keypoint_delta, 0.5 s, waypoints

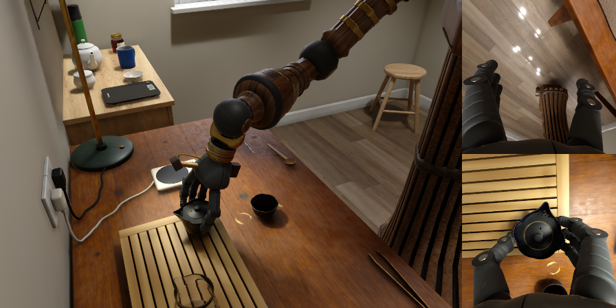R -86 531 583, -35 93 -13, -38 -1 92, 73, tips 0 -47 145, 23 37 146, 0 44 146, -23 37 146. L 652 533 143, 0 100 0, -92 0 39, 126, tips 0 76 145, 23 -74 147, 0 -74 147, -23 -74 147. Camera 628, -1 54 84, 100 3 0

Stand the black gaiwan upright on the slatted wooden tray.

R500499500504500490496500509t500493500i500509500m500507500r500509500 L500500500
